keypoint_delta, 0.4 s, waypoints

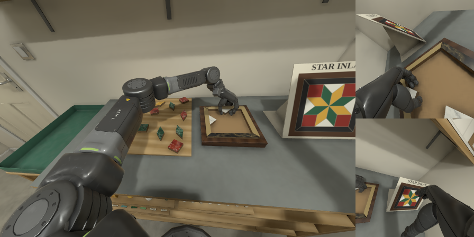R 407 61 277, 0 100 0, 58 0 81, 96, tips 15 -12 123, 21 106 124, 4 106 125, -13 107 122, -28 104 102. L 220 407 483, 0 100 0, -100 0 7, 30, tips 15 -24 124, 23 -70 125, 6 -69 125, -10 -40 66, -22 -39 59. Base. Head 36 35. Camera 1289, -6 66 75, 100 8 0

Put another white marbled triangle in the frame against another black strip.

R501500500 L478477508481501497520501501t500511500i500490500m500489500r500500500l500500500 B500500500
